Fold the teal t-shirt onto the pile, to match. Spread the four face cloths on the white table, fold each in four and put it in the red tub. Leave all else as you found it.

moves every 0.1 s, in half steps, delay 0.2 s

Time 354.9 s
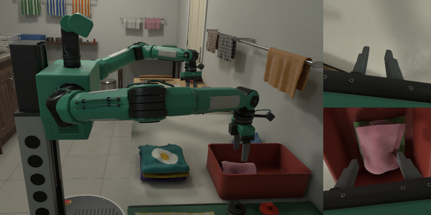C520 R576626466506600501509500400074e492561419 L546617612507597475407498464030e463567677

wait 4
R498498501
hold
hold
hold
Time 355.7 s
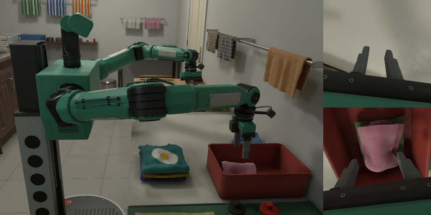C520 R576625466506600500509500400074e492561419 L546617612507597475407498464030e463567677

R496508501500500498493
R496520501501500494500
R496532501502500492500e494508490
R496540499502500490493
R496546501501500488500
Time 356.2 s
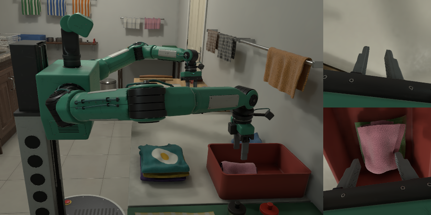C520 R576629466509600501509500400067e491562418 L546617612507597475407498464030e463567677

R496550501501500488493
R498548500502500492500
R498544500501500496497
R498534501
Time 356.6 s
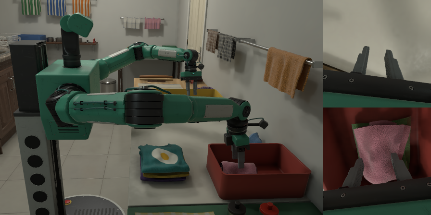C520 R576640466516599502509501400053e490566415 L545617612507597475407498464030e463567677

R498524501
hold
hold
R498498500
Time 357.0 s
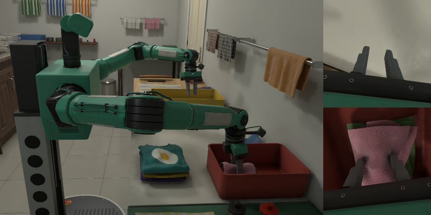C520 R576645466517599502509501400050e491569415 L546617612507597475407498464030e463567677

hold
hold
R498500500
R498502500
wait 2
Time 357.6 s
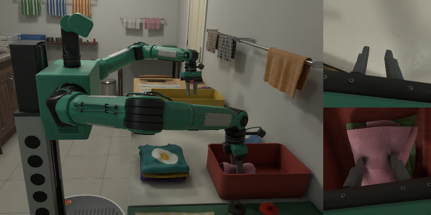C520 R576646466517599502509501400050e491569414 L546617612507597475407498464030e463567677

R500502502
hold
hold
hold
R496500499500500500493
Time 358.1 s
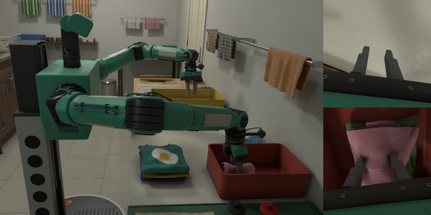C520 R576646466517599502509501400050e491569415 L546617612507597475407498464030e463567677

R492502498
R490502499500500500493
R488502499500500500493
R488502499500500500493
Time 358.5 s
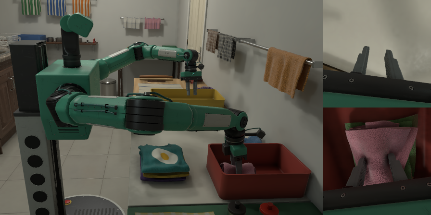C520 R575647466517599502509500400039e491569414 L546617612507597475407498464030e463567677

R488502499500500500493
R488504499500500500493
R488504499502500500493
R490504499502500500493
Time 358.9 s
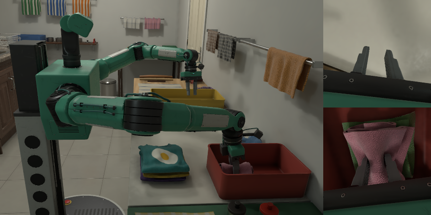C520 R573647466517598502509500400027e490569413 L545617612507597475407498464030e463567677

R494502499500500500493
hold
R498502500500500500493
hold
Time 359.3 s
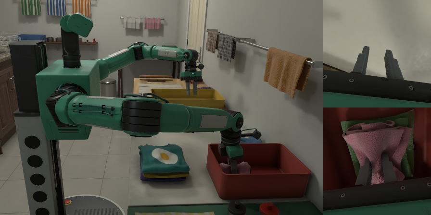C520 R572647466518598502509501400020e489569412 L545617612507597475407498464030e463567677

hold
R498500500
R498486500500500502493
R499470498500500502504
R502454499498500500504
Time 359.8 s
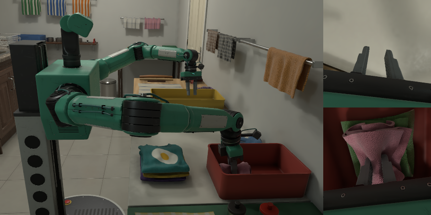C520 R572647466518598503510501400017e489569412 L546617612507597475407498464030e463567677

R506446500498502500500
R514454502
R526470504
R544482505
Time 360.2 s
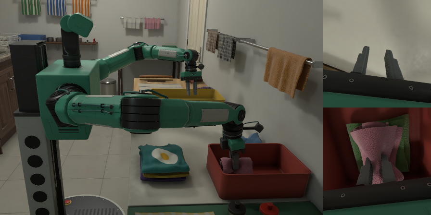C520 R573637466517599502509500400016e489566413 L545617612507597475407498464030e463567677

R560488507
R568492507
R568496507
R568498507499500496500e542512562
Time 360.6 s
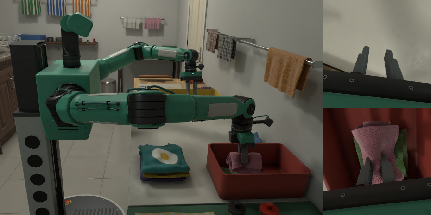C520 R584634467516599502509500400016e496567422 L546617612507597475407498464030e463567677

R566500509500500494500
R566502509500500492500
R563506506
R550510505501500494500
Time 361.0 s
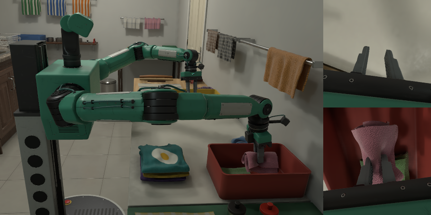C520 R599634469519598502509500400016e504570434 L546617612507597475407498464030e463567677

R538514504
R524520502
R512524501499502498500
R504516501
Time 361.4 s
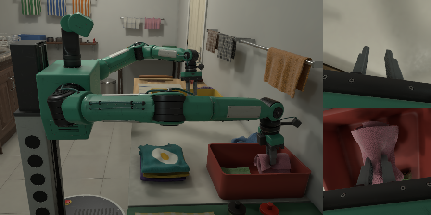C520 R610637470521598503509501400016e508575443 L546617612507597475407498464030e463567677

hold
hold
R496498499
hold
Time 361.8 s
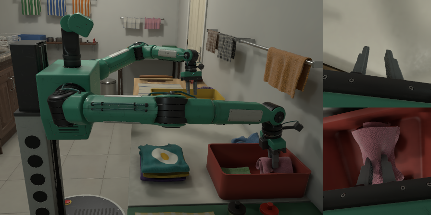C520 R611640470522598502509500400016e509576444 L545617612507597475407498464030e463567677

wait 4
R496500491
R494504484
R490510481
R491514485
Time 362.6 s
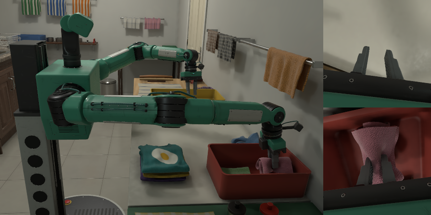C520 R611641469522598502509500400016e509577443 L546617612507596475407498464030e463567677

R492520498
R493526513
R493528519
R496524517
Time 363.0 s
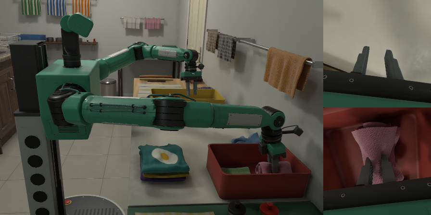C520 R610645467522598502509500400016e508578441 L545617612507597475407498464030e463567677

R496516516
R497510512
R496506507
hold
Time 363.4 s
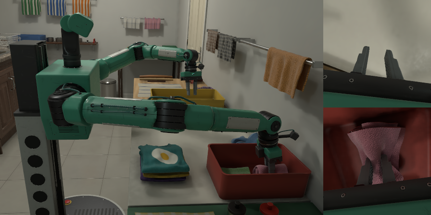C520 R609650471522597502509500400016e509580442 L546617612507597475407498464030e463567677

hold
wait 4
R498500500
hold
hold
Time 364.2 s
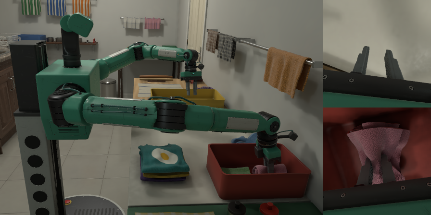C520 R609650471522597502509500400016e509580442 L545617612507597475407498464030e463567677

R498500501502500500540
R498500500502500500540
R498500500500500500540
R498500500500500500540
R498500500500500500540
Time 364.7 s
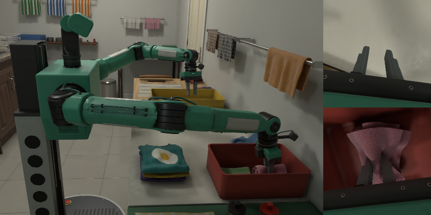C520 R609650471522598503509501400016e509581442 L545617612507597475407498464030e463567677

R496500499500500498540
R496498499500500498530
R498498500500500500500
R498498500
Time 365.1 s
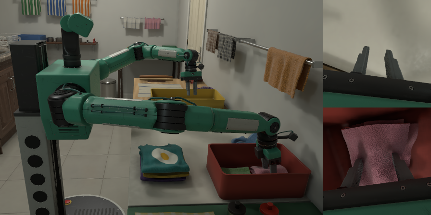C520 R609651471522597503509501400077e509581442 L546617612507597475407498464030e463567677

hold
hold
R498500500
hold
hold
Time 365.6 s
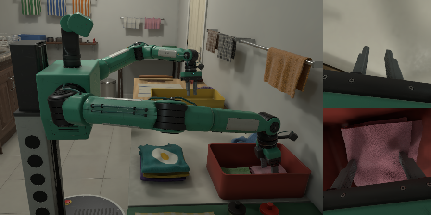C520 R609651471522597503509501400082e509581442 L545617612507597475407498464030e463567677

hold
R498500500
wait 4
R498488500
R496474499
R494458500
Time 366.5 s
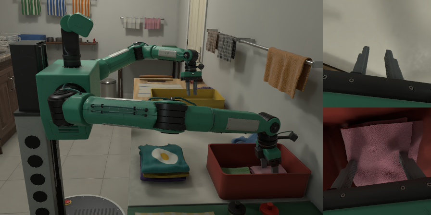C520 R609650471522598502509500400082e509581442 L546617612507597475407498464030e463567677

R490448499
R486444497
R481448493
R481456493
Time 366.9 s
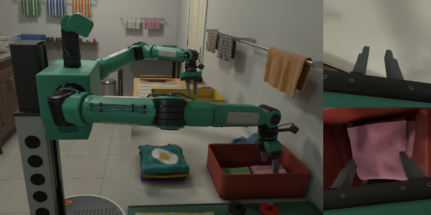C520 R608641471522597503509501400082e507575440 L545617612507597475407498464030e463567677

R483470494
R491484496
R494494499
R498496500
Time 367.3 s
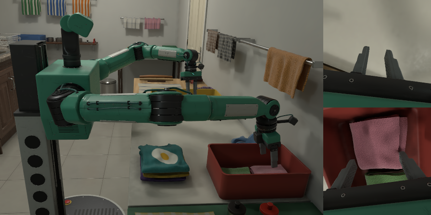C520 R605634470522597503509501400082e505572436 L545617612507597475407498464030e463567677

hold
R496496499499498498493 L499498498500502498540
R484484498499494498500 L503496488499504496500
R472466495499490498495 L508494475496506493500
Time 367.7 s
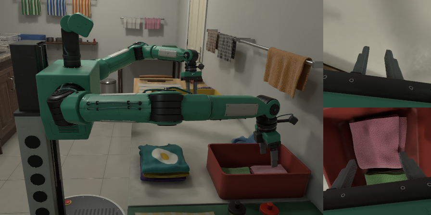C520 R605634470523597502510500400075e505571436 L546617612508596475407498464034e463567677

R459450492497484495500 L515492465493510488500
R451442492496480493500 L519492457492514483500
R454446493494476492500 L519492459492514483500
R460456494496472493500 L516492463493512486500
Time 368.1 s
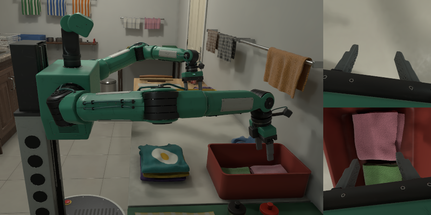C520 R597625468526597503520497402070e499566427 L549616605513594470404504471070e465568675

R467464494496468493500 L514494470495510488500
R471468493496466493500 L510494476496510491500
R472472495496466493500e476492473 L507494479496508491500
R472476495498468491500 L507494481496508491500
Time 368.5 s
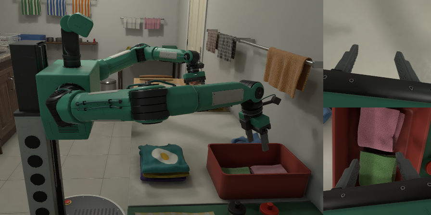C520 R590617467530595506542492409070e492563418 L552615598519592465403512479070e467570674

R476478496498468491500 L504496483496508491500
R479480495496468491500 L507494481496508491500
R484480496496468491500 L507494479496508491500
R486482497496468491500 L508494477496508491500
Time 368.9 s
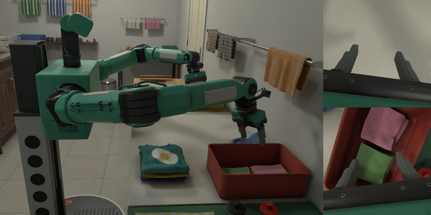C520 R586613466534593512562487422070e487563412 L554614594523589461403518484070e468571673

R491482496499470489500 L511494474495510488500e511504490
R497484497500472485500 L514492469494510484500e511504490
R501484494502478478500 L521488460493514480500e513508489
R503484495503484472500 L523486452491516477500
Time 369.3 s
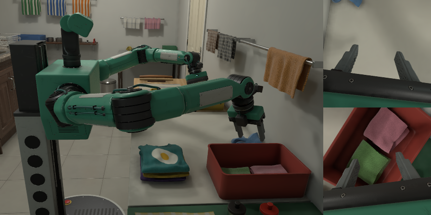C520 R584609465539590519576480438070e483564407 L557613588528586456404526490070e470571672

R506486491504484470500 L526486445490516475500
R508486492505484470500 L529484441490516473500
R510484494506486468500 L531484442490516473500
R510484494504486468500 L531482444490516473500
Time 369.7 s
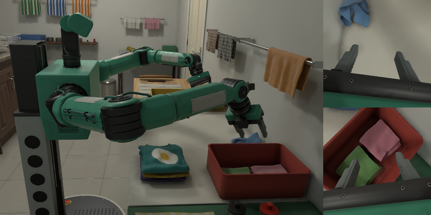C520 R586607464554580527578465447070e477569401 L563611577537577448410543499070e474574668

R509482496502486468500 L530484448491516471500
R509480498502488468500e483512485 L528482447491514469500
R511480499502488469500 L527480449491512469500
R511478499502488469500 L527478449491512469500
